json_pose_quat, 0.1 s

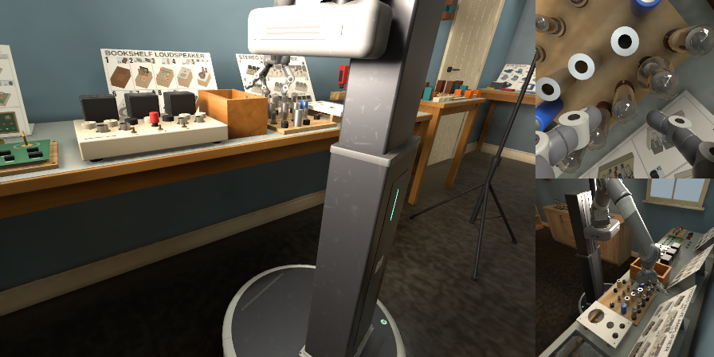R 503 -390 945, 0 0 -100, 91 43 0, 48, tips 0 -38 176, 30 123 159, 0 34 178, -30 124 157. Base. Camera -289 625 1086, 57 -71 -41, -77 -64 4
{"arm": {"position": [0.503, -0.390, 0.945], "rotation": [0.001, -0.536, -0.844, 0.001], "gripper": 0.048, "thumb": [0.000, -0.038, 0.176], "index": [0.030, 0.123, 0.159], "middle": [0.000, 0.034, 0.178], "ring": [-0.030, 0.124, 0.157]}, "base": [0.000, 0.000, 0.000]}

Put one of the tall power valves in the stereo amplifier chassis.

{"arm": {"position": [0.503, -0.390, 0.928], "rotation": [-0.001, -0.536, -0.844, 0.002], "gripper": 0.039, "thumb": [0.000, -0.033, 0.176], "index": [0.030, 0.124, 0.158], "middle": [0.000, 0.029, 0.178], "ring": [-0.030, 0.124, 0.158]}}
